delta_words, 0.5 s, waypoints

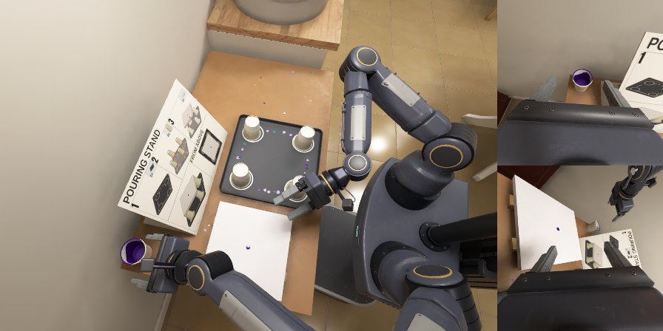R 115 660 167, -83 38 -42, -49 -85 20, 92. L -244 631 33, -81 58 13, 17 0 99, 92. Base. Camera 838, 2 91 41, 100 -2 0

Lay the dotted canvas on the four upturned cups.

R right 45 down 58 near 88 tipaway 12 ccw 7 tipleft 15 L left 22 up 2 away 1 ccw 2 B500500500
